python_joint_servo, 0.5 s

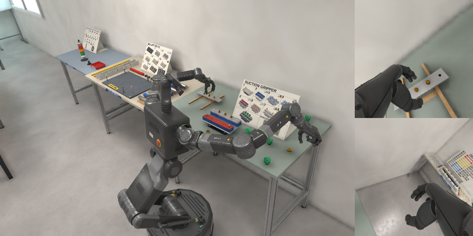R joints 132 68 -111 70 69 -84 52, 523 -608 1072, 0 0 -100, 60 -80 0, 46, tips 15 16 124, 23 77 125, 6 78 126, -10 40 66, -22 39 60. L joints 102 57 -93 83 69 -63 41, 622 377 936, 0 0 -100, -98 -18 0, 53, tips 15 -13 124, 24 -81 125, 6 -81 126, -10 -40 66, -21 -39 59. Torso joints 225. Base. Camera -577 -1288 2066, 39 74 -55, 85 -52 -11
right.servo_j([2.310, 1.182, -1.935, 1.227, 1.196, -1.470, 0.903])
right.gripper.move(0.046)
right.move_thumb(0.015, 0.016, 0.124)
right.move_index(0.023, 0.077, 0.125)
right.move_middle(0.006, 0.078, 0.126)
right.move_ring(-0.010, 0.040, 0.066)
right.move_little(-0.022, 0.039, 0.060)
left.servo_j([1.776, 0.997, -1.622, 1.448, 1.211, -1.096, 0.724])
left.gripper.move(0.053)
left.move_thumb(0.015, -0.013, 0.124)
left.move_index(0.024, -0.081, 0.125)
left.move_middle(0.006, -0.081, 0.126)
left.move_ring(-0.010, -0.040, 0.066)
left.move_little(-0.021, -0.039, 0.059)
torso.move(0.225)
base.move(0.000, 0.000, 0.000)

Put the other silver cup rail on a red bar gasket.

right.servo_j([2.311, 1.182, -1.935, 1.228, 1.196, -1.471, 0.903])
right.move_ring(-0.010, 0.040, 0.065)
right.move_little(-0.021, 0.039, 0.060)
left.servo_j([1.723, 1.001, -1.615, 1.347, 1.230, -1.017, 0.633])
left.move_thumb(0.015, -0.012, 0.124)
